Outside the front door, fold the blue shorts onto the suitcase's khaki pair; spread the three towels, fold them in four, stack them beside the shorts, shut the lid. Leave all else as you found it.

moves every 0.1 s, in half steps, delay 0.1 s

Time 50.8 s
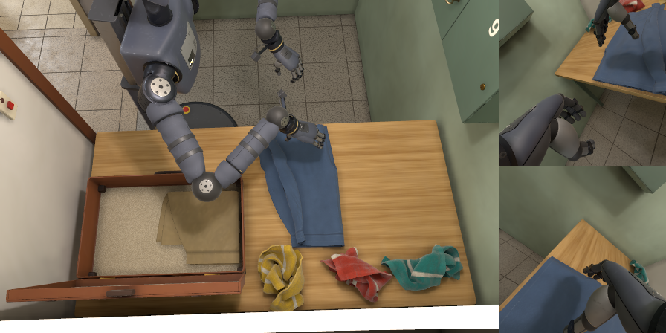C570 R547821394500600499600500502096t515488623i521606624m504606625r488607622l472603603e466784337 L533822461500600500413500549045t515483624i521423625m504423625r487422622l473421609e514774555

Re504446491
Re504446493
Re503452495
hold
hold
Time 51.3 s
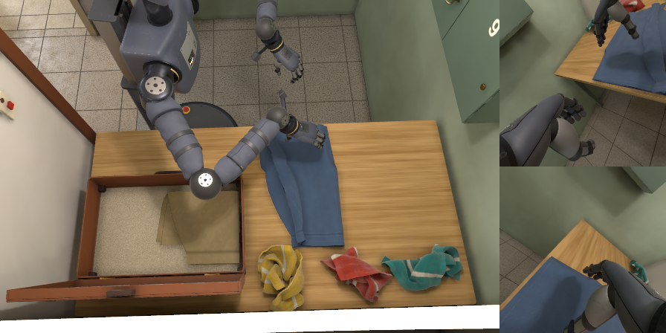C570 R547821394500600500600500502096t515488623i521606624m504606625r488607622l472603603e467770334 L533822461500600500413500549045t515483624i521423625m504423625r487422622l473421609e514774555

hold
hold
R497500519 L503500514500502500500
R496500541 L505500528500506500500
R492502565 L509502544500510500500
R491504581 L510502557500514500500e463484559
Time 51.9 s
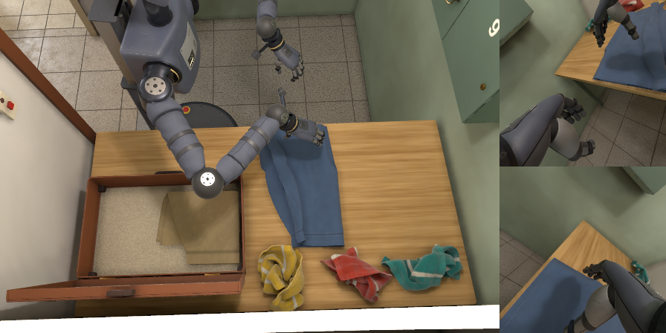C570 R547821398500600500600500502096t515488623i521606624m504606625r488607622l472603603e470769336 L534822464500600500414500551045t515483624i521423625m504423625r487422622l473421609e513774558

R490504590 L512502561500514500500
R488504589e556502545 L514502562500514500500
R490504587500498500500 L512502561500514500500
R490502587 L512500561500516500500
R490502587 L513500559500516500500
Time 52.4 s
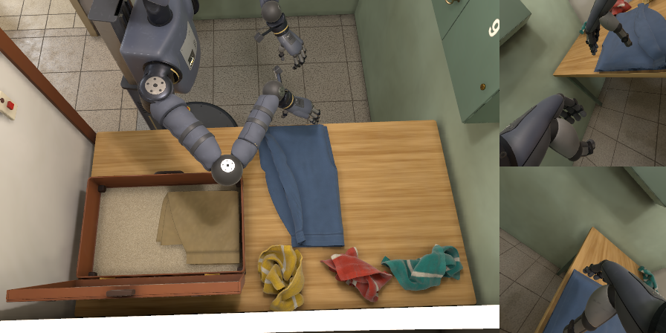C570 R544822421500600500600500502096t515488623i521606624m504606625r488607622l472603603e484771347 L537823480500600500421500562045t515483624i521423625m504423625r487422622l473421609e501770574

R491504588 L515502561499514502500
R490504590e550506570 L515502561499514502500
R488504589e546504572 L512502561500514500500
R490502587e542504574 L512502561500514500500
R490504587500498500500e536508575 L512502561500514500500
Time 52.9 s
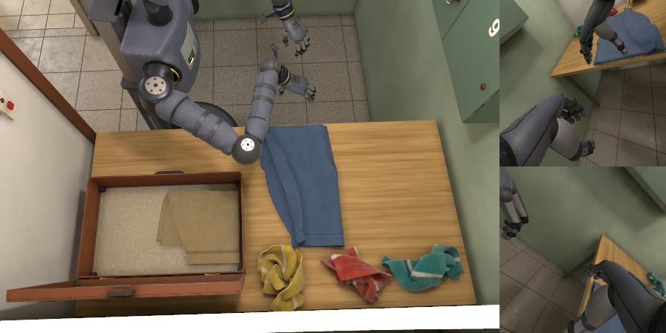C570 R541823445500600500600500503096t515488623i521606624m504606625r488607622l472603603e498774365 L540823496500600500431500572045t515483624i521423625m504423625r487422622l473421609e488768586

R490502587e532504577 L513502559500514500500
R490504587 L513502559500514500500
R491502588 L512504561500516500500
R491502585 L511502558500514500500
R492502569 L509500547501512498500
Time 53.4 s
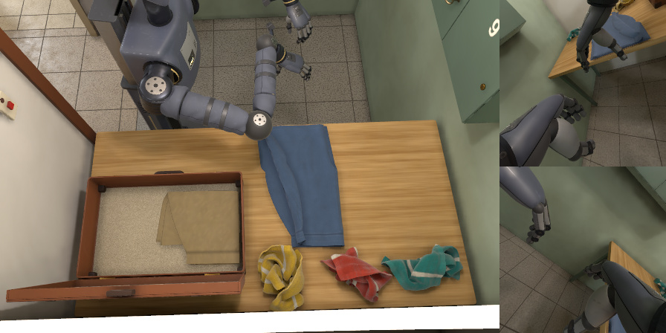C570 R539824469500600499600500504096t515488623i521606624m504606625r488607622l472603603e506776387 L544824513500600499441500581045t515483624i521423625m504423625r487422622l473421609e478766592

R494502549 L506500533503508499500
R496502524 L503502517502504501500
hold
hold
hold
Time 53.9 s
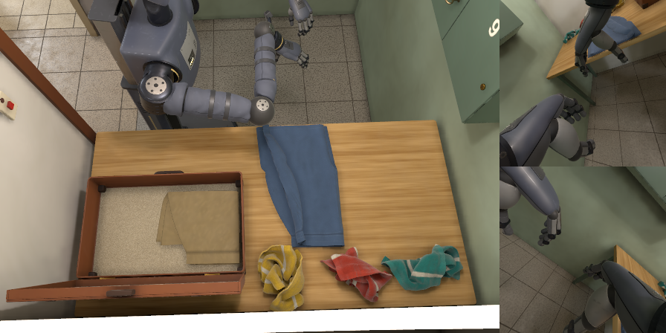C570 R537824480500600499600500504096t515488623i521606624m504606625r488607622l472603603e508777398 L545824521500600500446500584045t515483624i521423625m504423625r487422622l473421609e474766593

hold
hold
hold
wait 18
B505500505
B514500517
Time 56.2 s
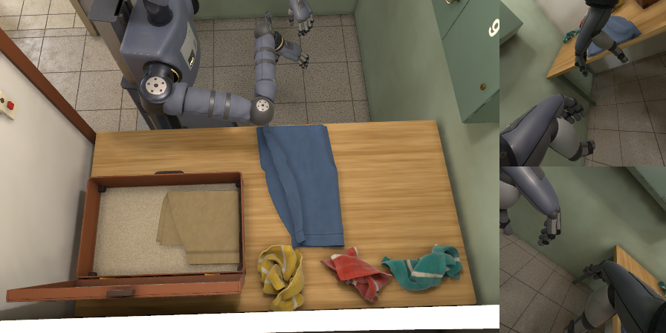C570 R537824480500600500600500504096t515488623i521606624m504606625r488607622l472603603e508777398 L545824521500600500446500584045t515483624i521423625m504423625r487422622l473421609e475766593

B526501532
R505502503 L505502503 B538502545
B548502555
R502502504500498500500 B555503563
R502502501 L502502501 B560504570
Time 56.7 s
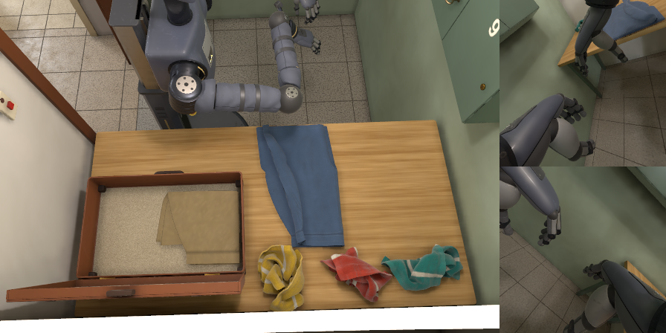C570 R552824497500600500598500519096t515488623i521606624m504606625r488607622l472603603e531777409 L554824538500600500434500575045t515483624i521423625m504423625r487422622l473421609e473766598

B563504574
L498502503 B563504572
B560504571
B556504566
B550503557
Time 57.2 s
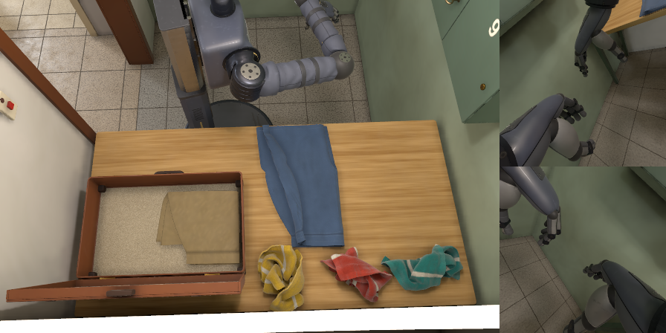C570 R572825533500600500589500546096t515488623i521606624m504606625r488607622l472603603e575777442 L562824573499600500416500554045t515483624i521423625m504423625r487422622l473421609e467766608

L498498499 B541502546
B530502534
L498496496 B518501522
R496496495 L496496495
R497496493 L497496493 B501501497
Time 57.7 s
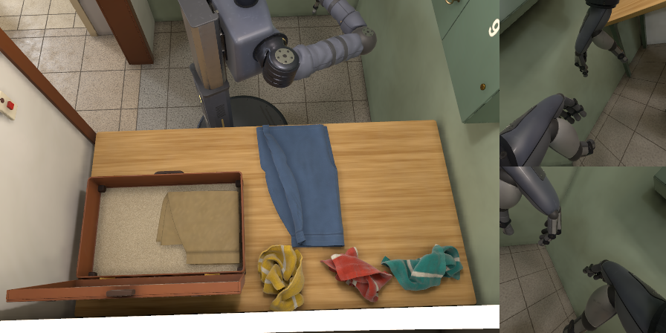C570 R578825552500600499582500557096t515488623i521606624m504606625r488607622l472603603e596777466 L563824591499600500409500542045t515483624i521423625m504423625r487422622l473421609e464766613

L499496494 B500501491
R501500498500502500500 B500501486
B500501480
B500501474
R501498498 L501498498 B500501469
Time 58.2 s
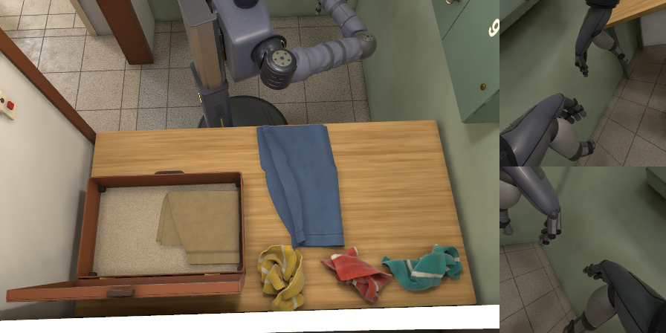C570 R581824547500600499585500552096t515488623i521606624m504606625r488607622l472603603e596777462 L568824586500600500412500547045t515483624i521423625m504423625r487422622l473421609e470766614

Re502494497 B500501463
L502500497500502500500 B500501458
R501500498 B500501453
B500501448
B500501443
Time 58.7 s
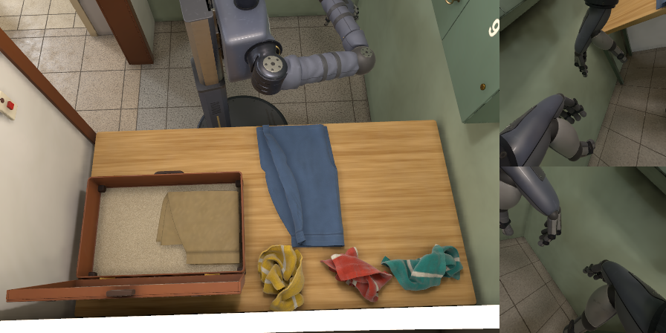C570 R592824531500600499592500538096t515488623i521606624m504606625r488607622l472603603e593776446 L585824571500600500421500561045t515483624i521423625m504423625r487422622l473421609e491766615

R499500497 B500501439
B500501435
B501501431
B501501428
B501501425
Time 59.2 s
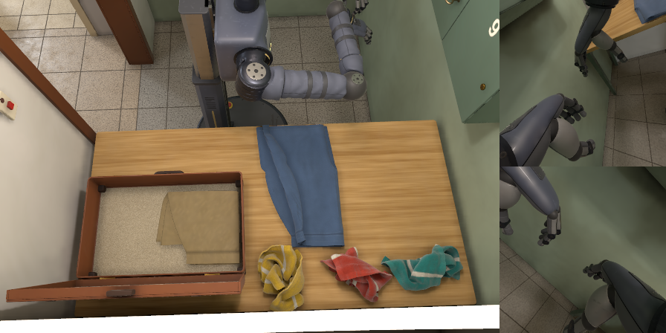C570 R602824503500600499599500515096t515488623i521606624m504606625r488607622l472603603e583776421 L605824544500600500438500578045t515483624i521423625m504423625r487422622l473421609e523766609

B500501422
L499498497 B500501420
B501501418
B501501417
B501501414
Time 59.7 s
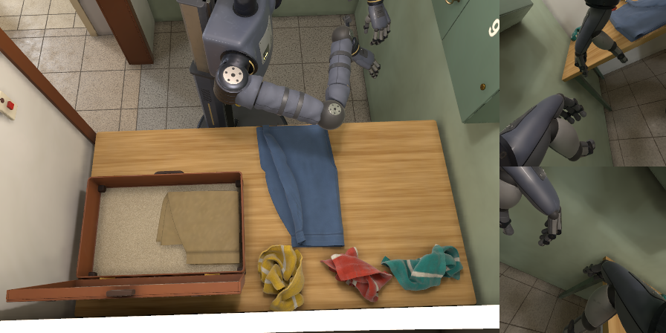C570 R605824467500600500599500485096t515488623i521606624m504606625r488607622l472603603e564776394 L621824505500600500464500593045t515483624i521423625m504423625r487422622l473421609e561766592

B501501414
B501501414
B501501413
B501501414
B501501415
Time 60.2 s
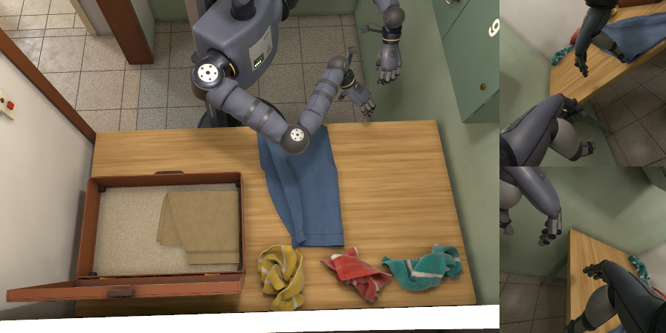C570 R597824428500600500589500454096t515488623i521606624m504606625r488607622l472603603e534776373 L624824459500600500495500600045t515483624i521423625m504423625r487422622l473421609e595766561

B501501416
B501501417
B501502420
B501502422
B501502425
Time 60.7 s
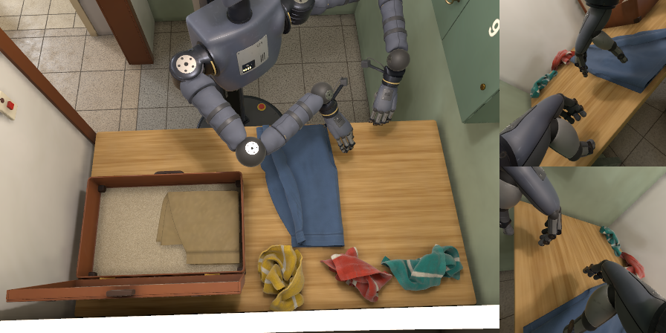C570 R577824396500600500570500429096t515488623i521606624m504606625r488607622l472603603e500776363 L612824417500600500526500596045t515483624i521423625m504423625r487422622l473421609e617766522

B502502428
B502502432
B501502434
B501502438
B502502445
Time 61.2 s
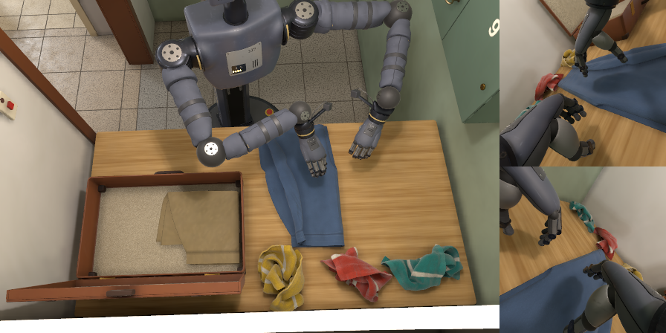C570 R554824374500600500549500413096t515488623i521606624m504606625r488607622l472603603e470776362 L593824386500600500551500586045t515483624i521423625m504423625r487422622l473421609e625766485

L501500503 B502502449
B502502452
L502500501 B502502457
B501502463
R502500501 B501502468
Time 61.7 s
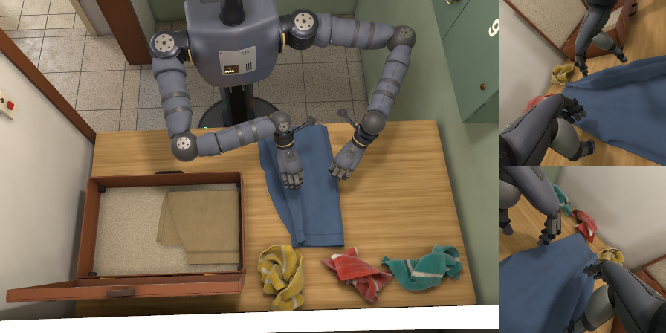C570 R535824363500600500533500406096t515488623i521606624m504606625r488607622l472603603e449776367 L576824368500600500565500576045t515483624i521423625m504423625r487422622l473421609e624766459

B501502474
L502500501 B501502480
B501502485
L501500503 B501503491
R502498501
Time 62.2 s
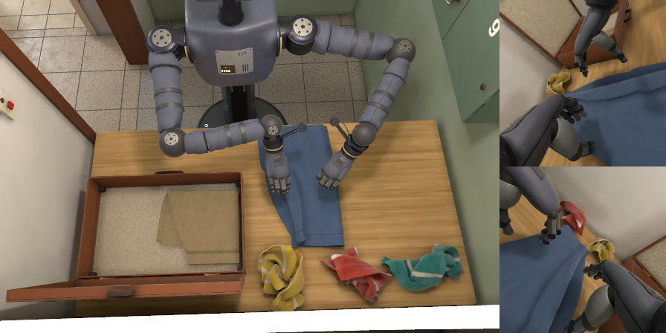C570 R526824360500600500525500403096t515488623i521606624m504606625r488607622l472603603e440776371 L567824361500600500571500570045t515483624i521423625m504423625r487422622l473421609e622766446

hold
hold
hold
hold
B500500500
hold
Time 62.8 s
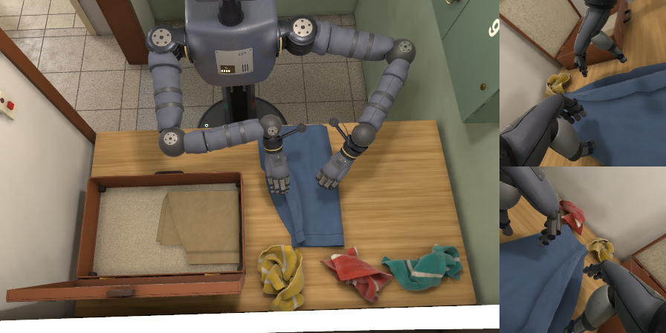C570 R526824360500600500525500403096t515488623i521606624m504606625r488607622l472603603e439776371 L567824361500600500572500570045t515483624i521423625m504423625r487422622l473421609e622766445

hold
R509510501 L500510500
R521522502500498500500 L503524499
R531536504 L506540499
R540546505500498500500 L507548497
R541548504501496498500 L507552497
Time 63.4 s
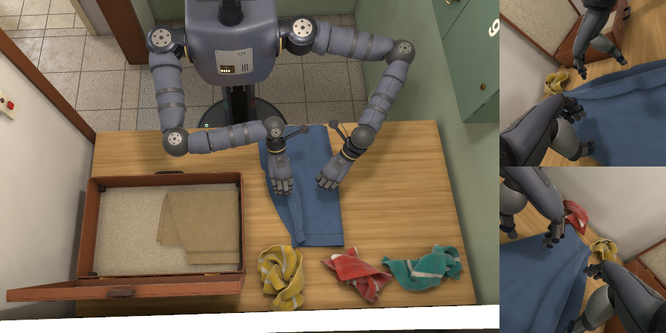C570 R529829360499600500526500403096t515488623i521606624m504606625r488607622l472603603e443779372 L567829360500600500572500570045t515483624i521423625m504423625r487422622l473421609e622767445

R538546504e530548520 L506550499
R528540505498498499500 L506542499
R519536503 L503534499
R510528500 L502530501
R504524501e500526510 L500524500
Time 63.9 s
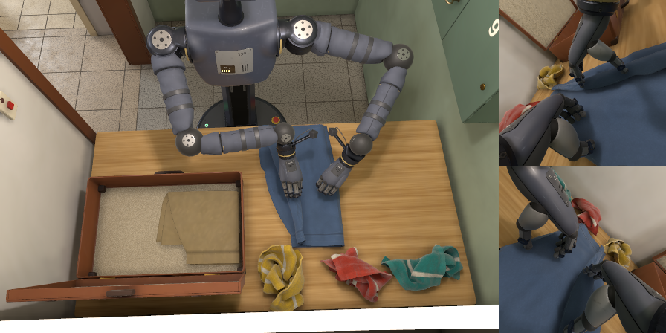C570 R538840361500600500528500404096t515488623i521606624m504606625r488607622l472603603e450788376 L569841360500600501572500570045t515483624i521423625m504423625r487422622l473421609e622770443

R502518501e498530511 L500518500
R499512502e499524509 L498512499
Re497512505 L500506500
R498502499
Lm500499500
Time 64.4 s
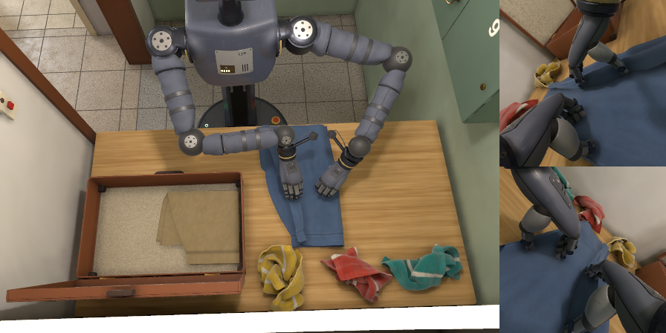C570 R539844361500600500528500404096t515488623i521606624m504607625r488607621l472603603e451793379 L569845360500600500572500570044t515483624i521424625m504424625r487422622l473421609e621771442

hold
Li500499500
R497500498 Lt500501500
R491500496 Lm500499500
R483502493
R477502494m499500501 Lm500498501
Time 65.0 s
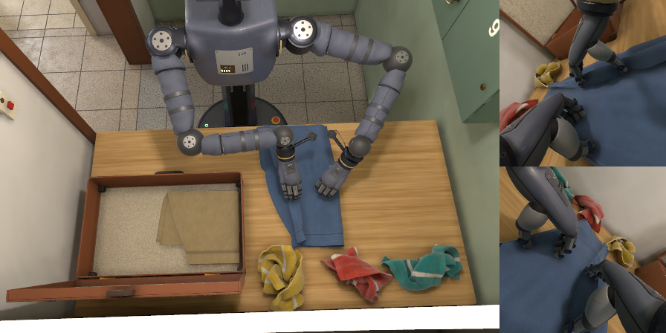C570 R538845361500600499528500404096t515488623i521606624m504606625r488607621l472603603e450794378 L569845360500600500572500570044t515483624i521424625m504424625r487422622l473421609e621771442

R476500493 Li499499501
R474500492
R472502491
R474502492m500499500 Lt501501501i500499500
R475502490
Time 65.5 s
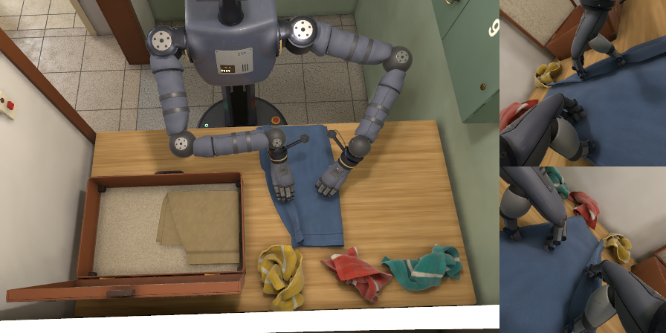C570 R531845359500600499528499404096t515488623i521606624m504606626r488607621l472603603e443794377 L569845360500600500572500570045t515483624i520423626m504423625r487422622l473421609e621771442

R475500490
R474500492t500499500m500500499
R474502492e475494495
R476502493 Lt500502500
R475500490m500501500
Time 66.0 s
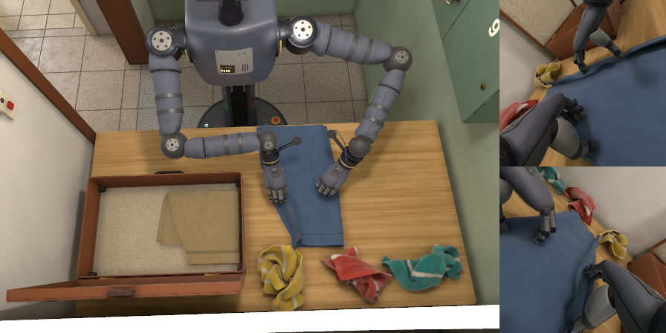C570 R524845357500600500528500404096t516487623i521606624m504606625r488607621l472603603e436794376 L569845360500600500572500570045t515483625i521423626m504423625r487422622l473421609e621771442

R474500492t499501500i499500500 Lm500499500
R474502492 Li501499499
R476502493
R476500493
R476500493i501500500 Lt500502499
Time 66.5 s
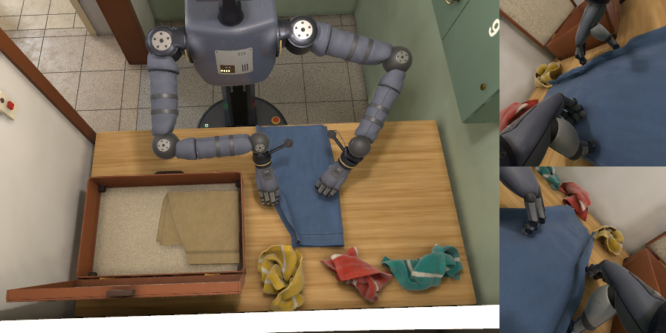C570 R517845355500600500528500404096t515488623i520606624m504607625r488607621l472603603e429794376 L569845360500600500572500570045t515483625i521423625m504423625r487422622l473421609e621771442

R476500493
R480500494 Li500499501
R484502494
R491502499 Li500498501r500501500
Lt500495500i500501500m500501500r500506500l500505500
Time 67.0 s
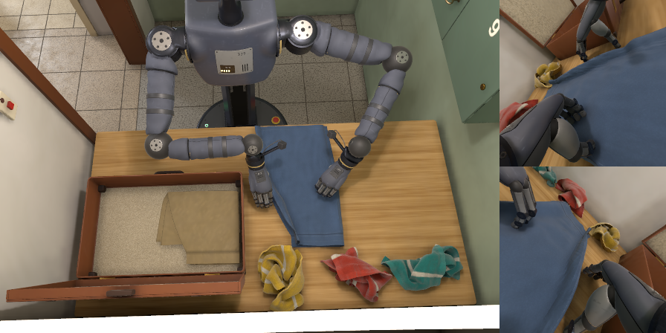C570 R512845353500600500528500404096t515488623i521605624m504607625r488607621l472603603e423794376 L569845360500600500572500570046t515484624i521423625m504423625r487422622l473421609e621771442

Lt501490500i499504500m500503500
Lt501489499i499505499
Lt500494500m500503500r500503500l500503500
Lm500503500r500503500l500504500
Lt499501500r500503500
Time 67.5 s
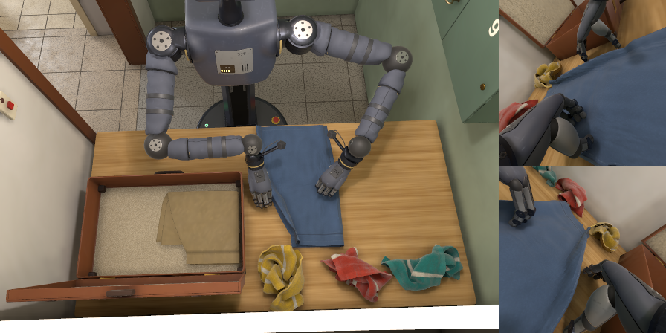C570 R511845353500600500528500404096t515488623i521605624m504607625r488607621l472603603e423794376 L569845360500600500572500570034t516475624i520427625m504426625r487430622l472428609e621771442

Lr500503500l500503500
Lt499501500m500502500
R500498500t500510502i500496501m500495500r500496500l500496502
R502494501t500518502i500488501m500488500r500488500l500490505 L502498501500498500500t500503501i501499501m500499500r500497500l500497501
R502490501i500489500m500488500r500488500l500490505e502486494 L502492501500494500500t500507501i501496501m500496500r500492500l500493501
R505484503t500512500i500492499m500488500r500488500l500489503e504486493 L503486502500492500500t500509500i500494500m500494500r500489500l500489500
R507480504t500510499i500492499m500488500r500488500l500489502 L503480502500490500500t500508500i500495500m500495500r500491500
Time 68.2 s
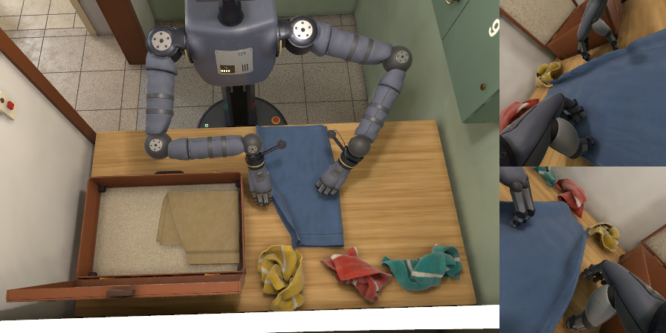C570 R512844353500600500528500404077t515503625i521593626m504596625r488597622l473594607e423792375 L569845360500600500570500571037t515478624i521426625m504426625r487429622l472427610e621771442

R510482507t500506500i500488500m500488500r500488500l500493501 L502480501500486500500
R512486508t500506500i500489500m500490500r500490500l500495500 L502484501500482500500l500498500
R515490510t501513499i500496500m500499500r500496500l500500499 L506490502500480500500
R518494512500502500500t500501500i500498500m500498500r500497500l500499500 L508494503500478500500
R520498513t501511499i500492500m500495500r500493500l500495500 L505496503500476500500
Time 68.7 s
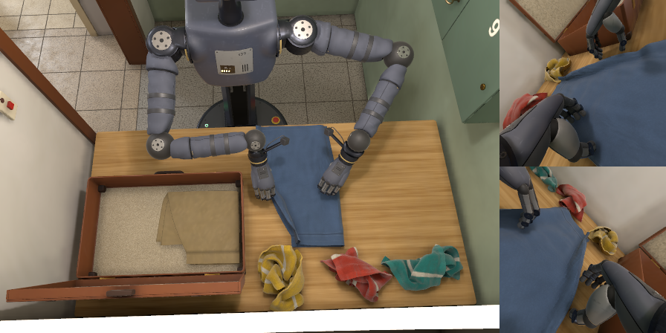C570 R514840355500600500528500404051t515515624i521581625m504582625r488581622l473582609e426791374 L570840360500600500559500580050t515486624i521421625m504421625r487420622l472418609e622769445

R520500513500502500500t500496500i500498500m500497500r500499500l500499500 L505498503500476500500
R521500512500502500500 L507500504500476500500
R521500512500502500500i500503500 L507500504501476498500
R520502513500502500500r500501500 L505500503501476498500
R517502511500502500500 L503502502500476500500
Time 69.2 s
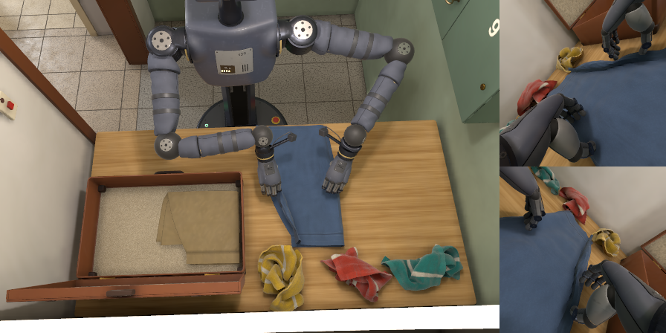C570 R520840359500600500526500403048t515516624i521579625m504579625r488580622l473582609e432792375 L572840361500600500540500592050t515486624i521421625m504421625r487420622l472418609e623769448

R512506508 L503504502500482500500
R508508506 L501506503500490500500
R505510503 L499510502500494500500
R502510501 L500512500500494500500
R500512500 L500512500500494500500
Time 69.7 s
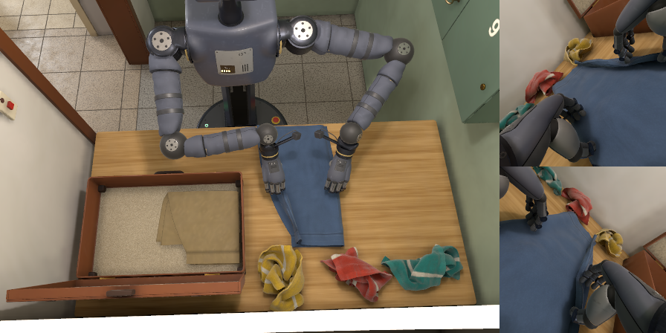C570 R523841361500600500525500403049t515515624i521579625m504579625r488580622l473582609e436793376 L572841362500600500526500596050t515486624i521421625m504421625r487420622l472418609e623769448

R500514500 L500512500500496500500
R500514500 L500512500500496500500
R500512500e500500500 L500512500500494500500
R500510500 L499510502
R500506500 L500508500500498500500
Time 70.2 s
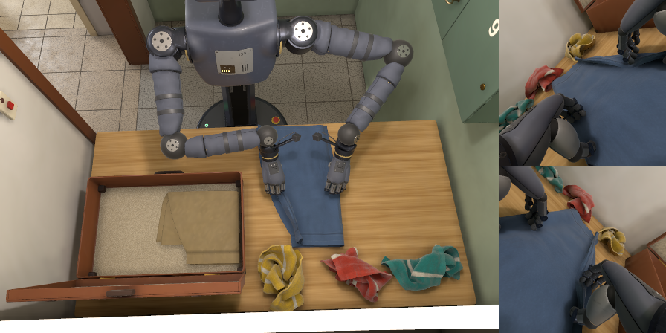C570 R523845361500600500525500403049t515515624i521579625m504579625r488580622l473582609e436795376 L572845362500600500521500598050t515486624i521421625m504421625r487420622l472418609e622771447

R499506502 L502506501
hold
Rt500499501
Lt500499500
Rt500504500i500496500m500496500r500496500l500495500 Lt500495500i500504500m500504500r500504500l500504500
Rt500505500i500495500m500495500r500495500l500494500 Li500505500m500505500r500505500l500505500
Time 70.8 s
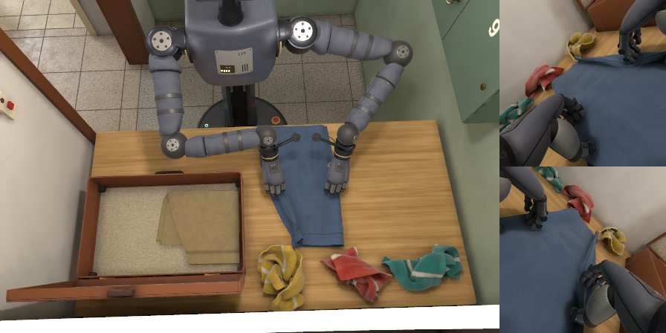C570 R523845361500600499525499403050t515515625i521579625m504579625r488580622l473582609e436795376 L572845362500600500521500598050t515486624i521421625m504421625r488420622l472418609e622771447

Rm500495500r500495500l500494500 Lt500495500i500505500r500505500
Rt500505500i500495500m500495500r500495500l500494500 Lt500495500i500505500m500505500r500505500l500505500
Ri500495500m500495500r500495500l500494500 Li500505500m500505500r500505500l500505500
Rt500505500i500495500m500495500r500495500l500495500 Lt500496500i500505500m500505500r500505500l500505500
Rt500505500i500495500m500495500r500495500l500495500 Lt500495500i500506500m500505500r500505500l500505500
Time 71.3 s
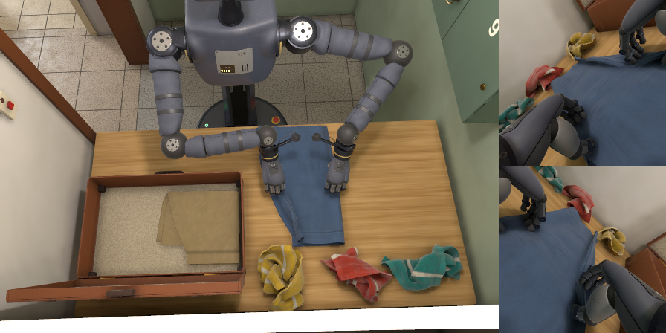C570 R523845361500600499525499403039t515520625i521575626m504571625r488572622l472572609e436795376 L572845362500600500521500598038t515481625i521427626m504428625r488427622l472427609e622771447

Rt500505500i500494500m500495500r500495500l500495500 Lt500495500i500506500m500505500r500505500l500505500
Rt500506500i500494500m500495500r500495500l500495500 Lt500495500i500506500m500505500r500505500l500505500
Rt500506500i500494500m500495500r500495500l500495500 Lt500494500i500507500m500505500r500506500l500505500
Rt500506500i500493500m500495500r500495500l500495500 Lt500494499i500507499m500505500r500506500l500505500
Rt500507499i500493499m500495500r500495500l500495500 Lt500493499i499508499m500505500r500506500l500506500
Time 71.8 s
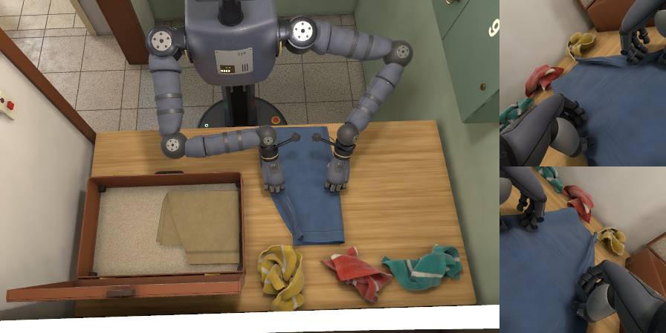C570 R523845361500600499525499403026t515526625i521570626m504564625r488564622l472564609e436795376 L572845362500600500521501598027t515476625i522433626m504435625r488434622l472434609e622771447

Rt500507499i500492499m500495500r500495500l500495500 Lt500494500i499508499m500505500r500506500l500506500
Rt500507499i500492499m500495500r500495500l500495500 Lm500505500r500506500l500506500
Rm500495500r500495500l500495500 Lt500495500i500506500m500505500r500506499l501506500
Rt500505500i499498500m500495500r500495500l500495500 Lt501492500i500506500m500505500r500507499l501506500
Rt500505500m500494500r500495500l500495500 Li500506500m500506500r500506499l500506500
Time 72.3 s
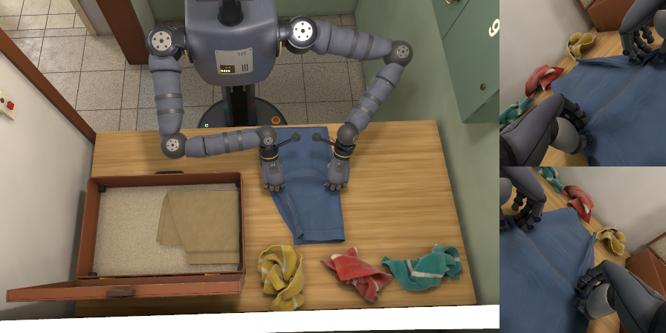C570 R523845361500600499525499403013t515532624i522564626m504557626r488556622l472556609e436795376 L572845362500600500521500598015t514472625i521441626m504442626r488442622l472443609e622771447

Rt500505500m500494500r500495500l500495500 Lt501491499i500508499m500506500r500505500l500506500
Rt500506499i500499499m500493499r500495500l501495500 L502506501t500490499i500509499m500506500r500505500l500505500
Rt500507499m500493499r500495500 Lt500495499i500509498m500507499r500505500
Rm500494499r500496500 Li500508498m500507499r500505500
Rt500506500l500499500 Lt501486496i499509497m500505498r500504500
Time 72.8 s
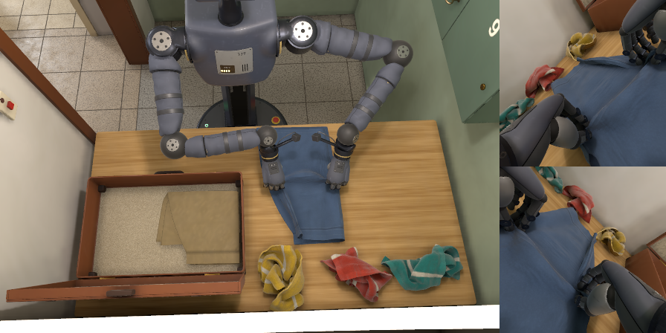C570 R523845361500600499525499403006t515537625i521564625m503551627r488549622l473549609e436795376 L572845362500600500521501598003t515466626i522448626m504448626r488450622l472451610e622771447

Rm501497498 Lt503468487i498517493m501508495
Rt502519493i499491498m501491496r500502500l500503500 Lt506454475i496525487m501512492
R497506501t504534483i499482494m502486493l500502500 Lt507453472i498528486m501513492
Rt507544472i499476490m502482490
Rr500500499
